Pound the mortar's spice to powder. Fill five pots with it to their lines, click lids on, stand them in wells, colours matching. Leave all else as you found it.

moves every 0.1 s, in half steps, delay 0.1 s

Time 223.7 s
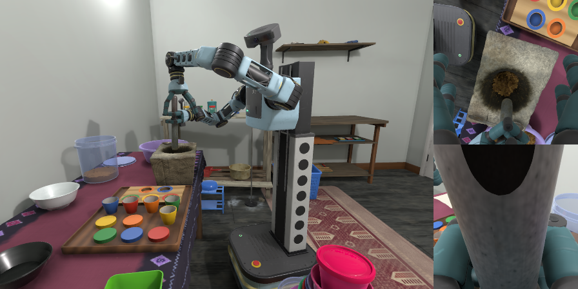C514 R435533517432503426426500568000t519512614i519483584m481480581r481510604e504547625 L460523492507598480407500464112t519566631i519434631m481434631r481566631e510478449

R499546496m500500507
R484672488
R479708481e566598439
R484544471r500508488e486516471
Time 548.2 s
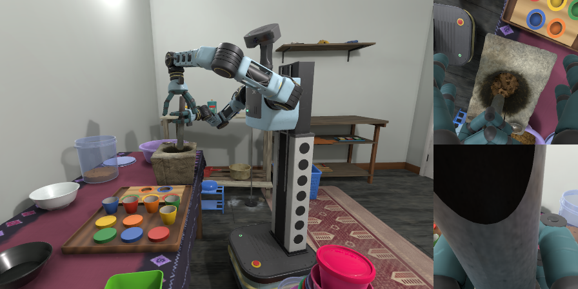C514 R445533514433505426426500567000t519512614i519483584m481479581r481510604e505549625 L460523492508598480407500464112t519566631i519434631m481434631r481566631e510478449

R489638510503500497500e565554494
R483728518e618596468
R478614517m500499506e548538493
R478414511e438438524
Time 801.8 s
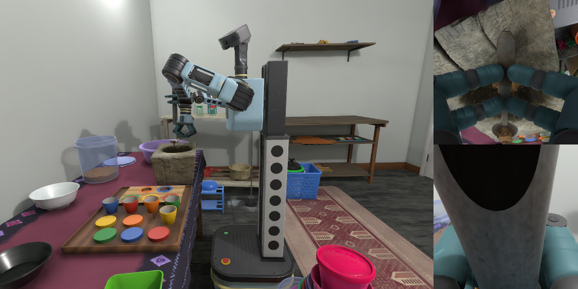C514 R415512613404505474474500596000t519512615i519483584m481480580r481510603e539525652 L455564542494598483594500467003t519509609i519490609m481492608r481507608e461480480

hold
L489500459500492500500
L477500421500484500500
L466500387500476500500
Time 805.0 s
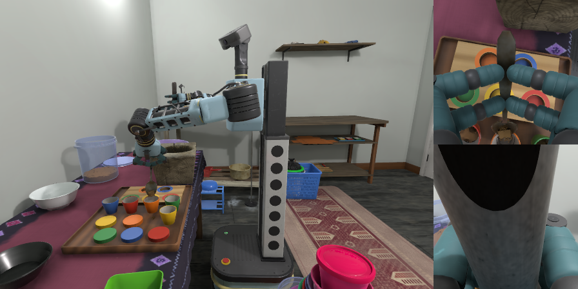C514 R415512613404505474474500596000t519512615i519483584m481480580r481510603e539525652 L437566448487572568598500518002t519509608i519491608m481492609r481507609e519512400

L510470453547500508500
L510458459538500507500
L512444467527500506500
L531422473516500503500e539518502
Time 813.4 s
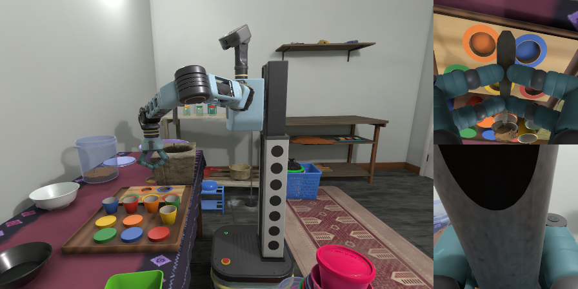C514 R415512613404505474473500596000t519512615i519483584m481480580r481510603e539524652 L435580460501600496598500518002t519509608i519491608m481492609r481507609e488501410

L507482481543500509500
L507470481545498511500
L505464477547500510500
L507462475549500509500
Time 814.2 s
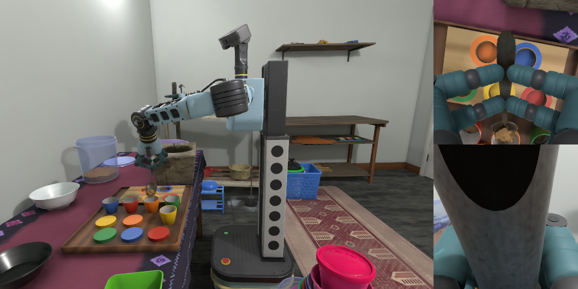C514 R415512613404505474473500596000t519512615i519483584m481480580r481510603e539524652 L436571454491588546598500518002t519509608i519491608m481492609r481507609e512509401

L510468459549500509500
L510470453547500510500
L511472450547500510500
L511472450547500510500
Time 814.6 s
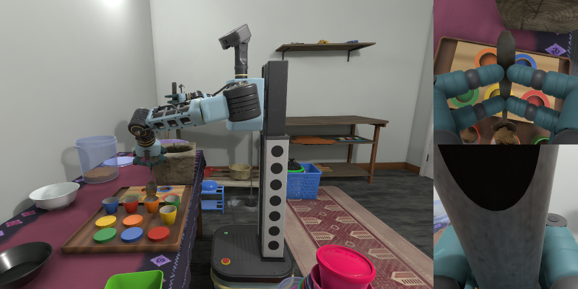C514 R415512613404505474473500596000t519512615i519483584m481480580r481510603e539524652 L437565448487572569598500518002t519509608i519491608m481492609r481507609e519512400

L512470452547500508500e513512502
L510458459538500507500
L512442467529500505500
L529422474
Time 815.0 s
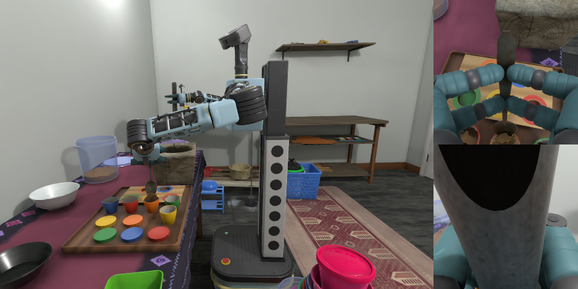C514 R415512613404505474474500596000t519512615i519483584m481480580r481510603e539524652 L438559441484552584598500518002t519509608i519491608m481492609r481507609e522513400

L552406479
L575406484e573536510
L584416488
L565444492
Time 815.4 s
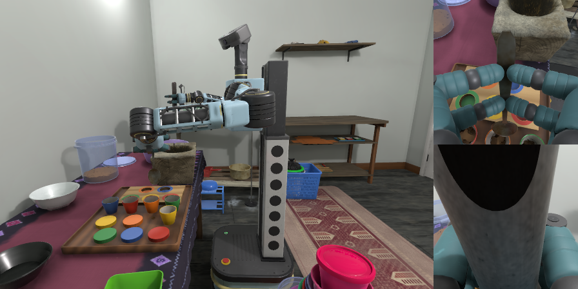C514 R415512613404505474473500596000t519512615i519483584m481480580r481510603e539524652 L446545438483548586598501519002t519509608i519491608m481492609r481507609e533518402

hold
hold
L506498498
hold
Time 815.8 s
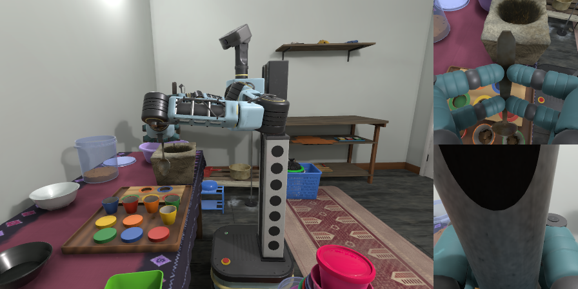C514 R415512613404505474474500596000t519512615i519483584m481480580r481510603e539524652 L452540437484548586598500518002t519509608i519491608m481492609r481507609e537520402

hold
L500478532502502499500
L496460566
L495456602502506499500
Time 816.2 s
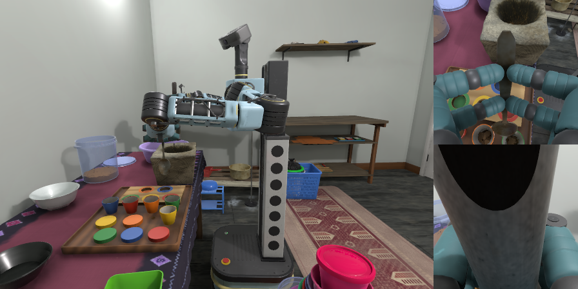C514 R415512613404505474474500596000t519512615i519483584m481480580r481510603e539524652 L452538440485548586598500518002t519509608i519491608m481492609r481507609e536519402

L499464622503510501500
L503478633503512501500
L504486637504514501500e460486492
L505492639504514501500e447482492
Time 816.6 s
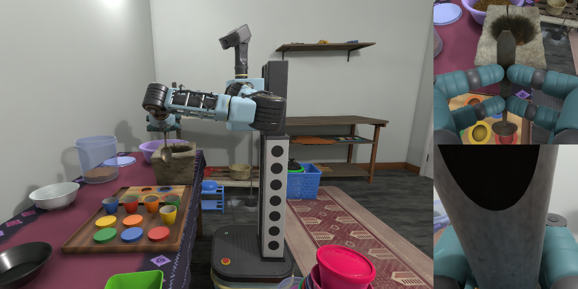C514 R415512613404505474474500596000t519512615i519483584m481480580r481510603e539524652 L451533460489547587599500512002t519509608i519491608m481492609r481507609e532517401

L505494639504516501500
L507496639504516501500
L507496640504516501500
L507496640504514501500
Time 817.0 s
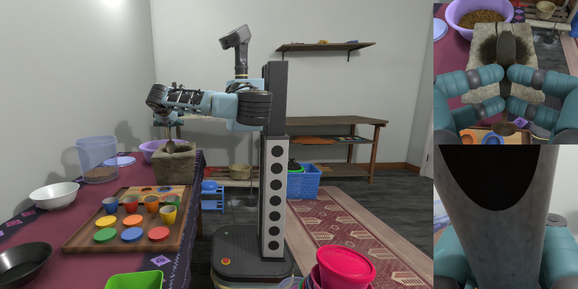C514 R415512613404505474474500596000t519512615i519483584m481480580r481510603e539524652 L451532483497546589600499503002t519509608i519491608m481492609r481507609e520512400

L507496640504514501500
L507496640505514503500e383446527
L507496640504514501500e374446540
L507496639504514501500e372454554
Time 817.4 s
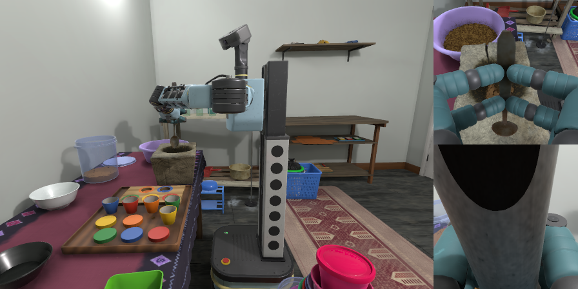C514 R415512613404505474474500596000t519512615i519483584m481480580r481510603e539524652 L452532506505544589600499494002t519509608i519491608m481492609r481507609e501503404

L507496639504514501500e369476569
L507498640507516502500e372500579
L506506635507514502500e382522584
L505538606513512500500e409560569
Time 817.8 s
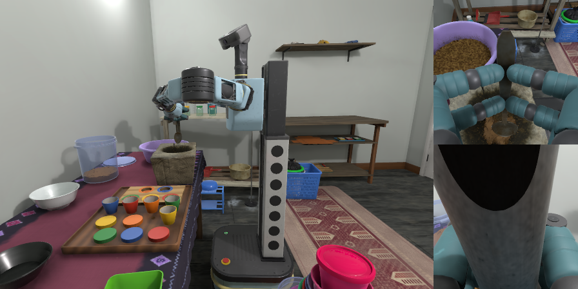C514 R415512613404505474474500596000t519512615i519483584m481480580r481510603e539524652 L452532530514543589599500485002t519509608i519491608m481492609r481507609e480501415

Re492506501 L501574567516510499500e442590548
Re494504502 L499608530518506498500
Re494502502 L499628504514502498500
Re496492506 L503624495504498499500e506588511
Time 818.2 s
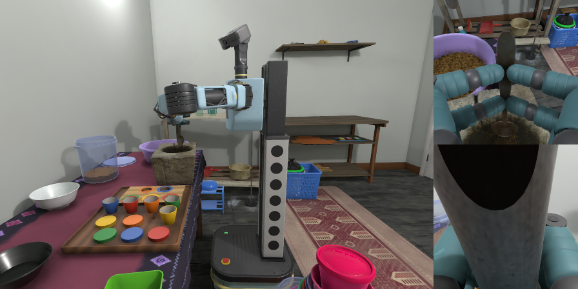C514 R415512613404505474474500596000t519512615i519483584m481480580r481510603e539527652 L452544541519536591598500479002t519509608i519491608m481492609r481507609e473515421

Re496488506 L505610496490498503500
Re496488506 L507586502475500506500
Re496488506 L507564508465500509500
Re496488506 L504548513457500510500
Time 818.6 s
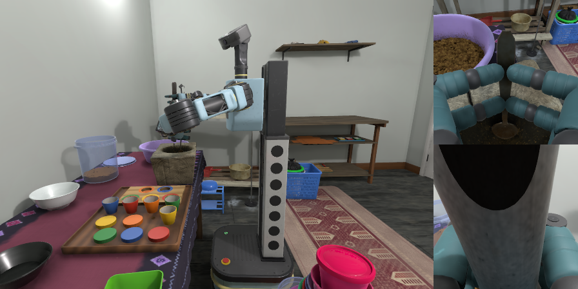C514 R415512613404505474474500596000t519512615i519483584m481480580r481510603e539527652 L452561541519542589598500479002t519509609i519491609m481492608r481507608e471519424

Re497488505 L505542515455500510500
Re497488505 L504538511453500511500
Re497488505 L504536505453498511500
Re497488505 L503530497453498511500
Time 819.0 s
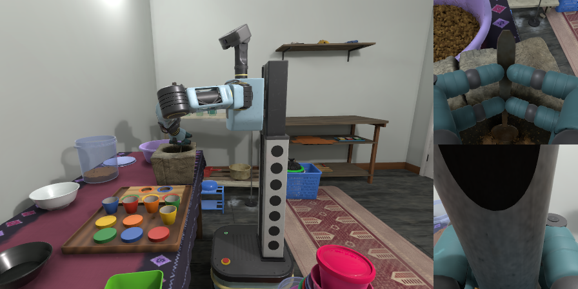C514 R415512613404505474474500596000t519512615i519483584m481480580r481510603e539527652 L452569544516564575598500479002t519509609i519491609m481492608r481507608e463505434

Re496490506 L501522489453498511500
Re496490506 L499512484453500511500
Re496490506 L499502484453500511500
Re498486507 L500496485451500512500
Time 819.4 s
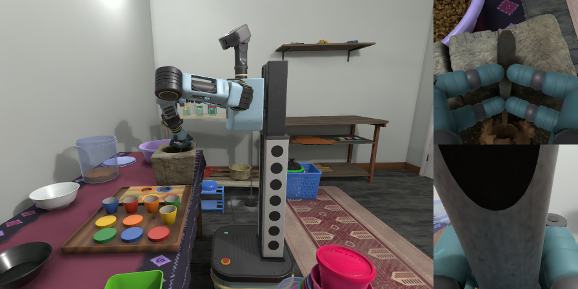C514 R415512613404505474474500596000t519512615i519483584m481480580r481510603e539527652 L452573542511583555598500480002t519509609i519491609m481492609r481507608e460491446

Re496488506 L501494489451500512500
Re496488506 L501492489451500512500
Re496486506 L501492491451500512500
Re497486505 L501490491451500512500e504468585
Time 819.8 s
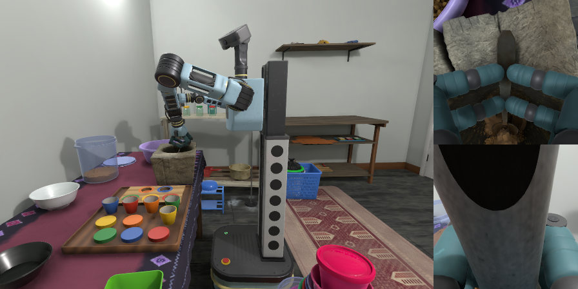C514 R415512613404505474474500596000t519512615i519483584m481480580r481510603e539527652 L452573540506595530598500480002t519509609i519491609m481492609r481507608e460481460

Re497486505 L502486493451500512500e507476586
Re497488505 L504480499451500510500e510480591
Re496490506 L506472506453498511500
Re496490506 L507458517457500510500
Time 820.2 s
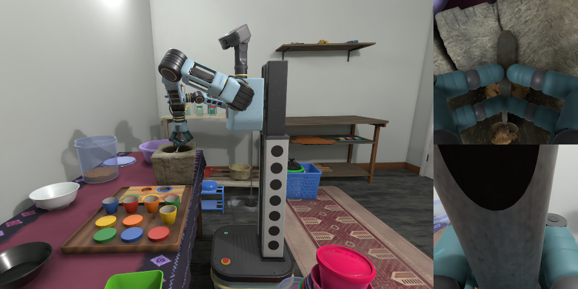C514 R415512613404505474474500596000t519512615i519483584m481480580r481510603e539527652 L451571539501600502598500480002t519509608i519491609m481492609r481507609e461477474

Re498486507 L509448522465500509500
Re496488506 L509458516477500505500
Re496488506 L507474508
Re496488506
